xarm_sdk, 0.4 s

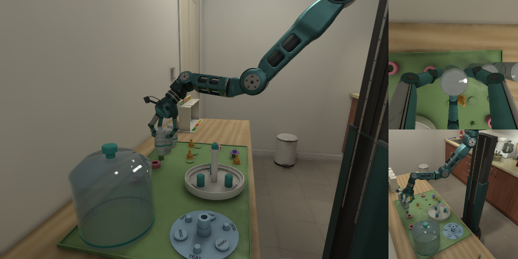R 659 -113 132, 32 -14 -94, -57 -82 -7, 49, tips 0 -32 152, 29 17 152, -29 17 152. Base. Camera 383 749 421, 14 -94 -30, -99 -15 -1
arm.set_servo_cartesian([658.9, -113.0, 131.5, -175.7, -20.2, -36.1])
arm.set_gripper_position(281)
arm.move_thumb(0.0, -32.0, 152.2)
arm.move_index(28.6, 16.5, 151.8)
arm.move_middle(-28.7, 16.6, 152.0)
base.move(0.0, 0.0, 0.0)

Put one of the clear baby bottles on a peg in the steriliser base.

arm.set_servo_cartesian([594.8, -93.7, 179.2, -171.7, -24.0, -36.6])
arm.set_gripper_position(198)
arm.move_thumb(0.0, -24.2, 149.8)
arm.move_index(18.0, 10.3, 148.8)
arm.move_middle(-17.8, 10.2, 148.8)
base.move(0.2, 0.0, 0.0)
